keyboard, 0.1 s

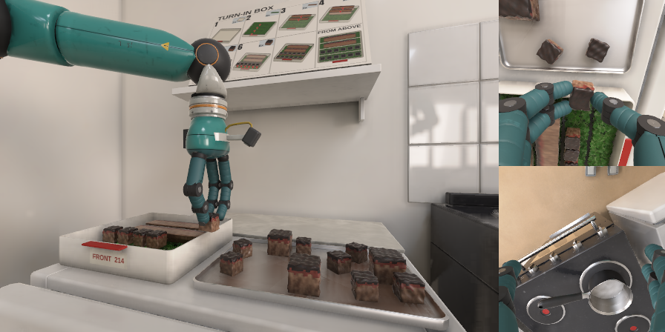R 351 -161 -35, 0 100 0, -69 0 72, 126, tips 0 -75 146, 12 74 147, -12 74 147. L -64 73 388, 1 100 0, -30 0 -95, 18, tips 0 18 145, 12 -18 146, -12 -18 146. Base. Head 46 0. Camera 1008, 0 0 100, 100 0 0

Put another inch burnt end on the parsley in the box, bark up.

L> a18 r1 w9 x4
